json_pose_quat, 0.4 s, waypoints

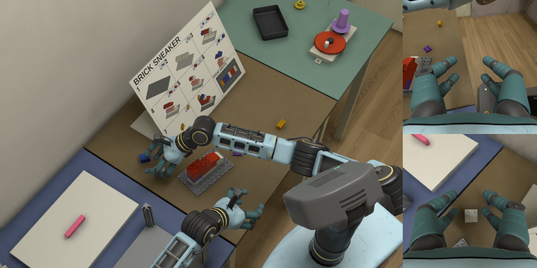R 644 29 69, 40 58 -71, 82 -57 0, 44, tips 19 -30 131, 19 30 131, -19 30 131, -19 -30 131. L 326 -69 150, 4 -82 -57, -100 -5 0, 44, tips 19 30 131, 19 -30 131, -19 -29 131, -19 30 131. Base. Camera -96 421 1446, 44 -35 -83, -64 -77 -2
{"right": {"position": [0.644, 0.029, 0.069], "rotation": [0.177, -0.819, -0.428, -0.339], "gripper": 0.044, "thumb": [0.019, -0.030, 0.131], "index": [0.019, 0.030, 0.131], "middle": [-0.019, 0.030, 0.131], "ring": [-0.019, -0.030, 0.131]}, "left": {"position": [0.326, -0.069, 0.150], "rotation": [0.317, 0.642, -0.612, 0.336], "gripper": 0.044, "thumb": [0.019, 0.030, 0.131], "index": [0.019, -0.030, 0.131], "middle": [-0.019, -0.029, 0.131], "ring": [-0.019, 0.030, 0.131]}, "base": [0.000, 0.000, 0.000]}

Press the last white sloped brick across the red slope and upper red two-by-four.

{"right": {"position": [0.645, 0.023, 0.043], "rotation": [0.177, -0.818, -0.428, -0.340], "gripper": 0.035, "thumb": [0.019, -0.025, 0.131], "index": [0.019, 0.025, 0.131], "middle": [-0.019, 0.025, 0.131], "ring": [-0.019, -0.025, 0.131]}, "left": {"rotation": [0.317, 0.644, -0.610, 0.336], "gripper": 0.045, "thumb": [0.019, 0.030, 0.132], "index": [0.019, -0.031, 0.131], "ring": [-0.019, 0.029, 0.131]}}
